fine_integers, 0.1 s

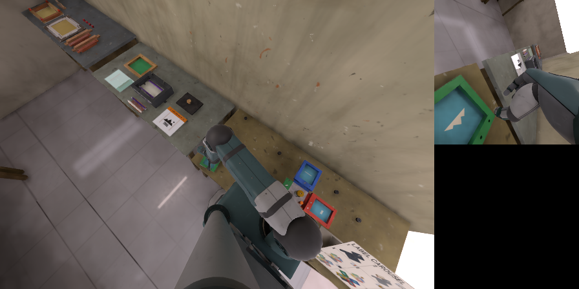R 178 499 904, 35 8 -93, -22 98 0, 20, tips 15 22 124, 16 71 125, 6 43 74. Base. Camera -18 210 1907, 27 24 -93, 66 -75 0
17786,49938,90354,-3041,27628,562,1970,1519,2238,12402,1551,7088,12502,628,4328,7440,0,0,0

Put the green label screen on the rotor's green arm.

17707,49895,87933,-3063,27645,563,2006,1524,2206,12407,1542,7108,12504,622,4310,7422,-4,0,0
